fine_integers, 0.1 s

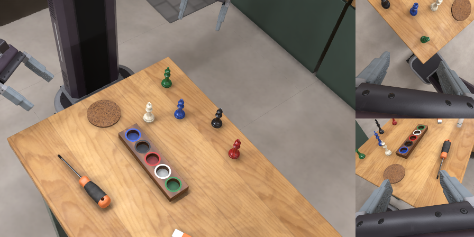R 325 -385 155, 69 44 -57, 57 -82 4, 94. L 399 73 224, 11 -29 -95, -77 -63 10, 94. Camera 1082 -602 1084, -43 40 -81, 60 79 7
32511,-38500,15470,-24637,-7971,-13134,9400,39911,7290,22358,26311,-12243,3279,9400

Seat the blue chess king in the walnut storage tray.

32511,-38500,15470,-24637,-7971,-13134,9400,39911,7290,22358,26311,-12243,3279,9400
